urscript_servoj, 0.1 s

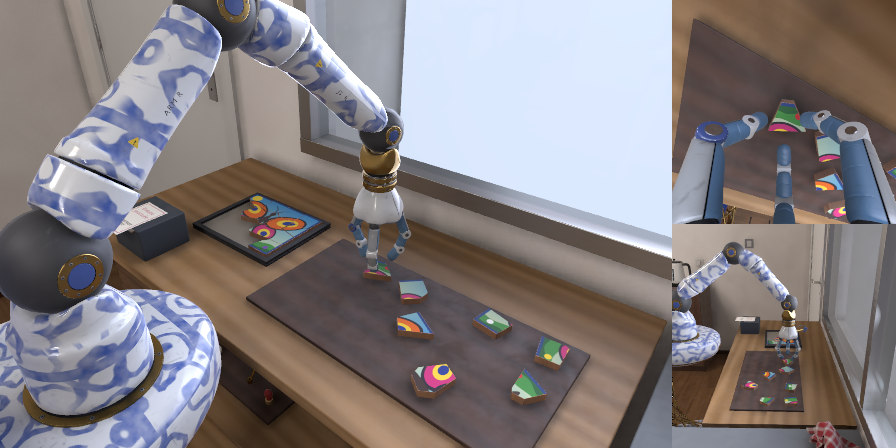R joints -7 44 -17 93 17 46 74, 564 -49 51, 0 0 -100, -4 -100 0, 43, tips 0 -30 147, 26 14 147, -25 15 147. Torso joints 515. Base. Camera -54 -512 576, 64 58 -51, 67 -74 -2
servoj([-0.1138, 0.7632, -0.2988, 1.6275, 0.2894, 0.7956, 1.2969])
rq_move(178)
set_thumb([0.000, -0.030, 0.147])
set_index([0.026, 0.014, 0.147])
set_middle([-0.025, 0.015, 0.147])
set_torso([0.515])
set_base([0.000, 0.000, 0.0000])

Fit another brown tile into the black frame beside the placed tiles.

servoj([-0.1001, 0.7792, -0.2991, 1.6167, 0.2936, 0.7855, 1.2894])
rq_move(177)
set_index([0.025, 0.014, 0.147])
set_middle([-0.026, 0.015, 0.147])
set_base([0.000, 0.000, -0.0001])
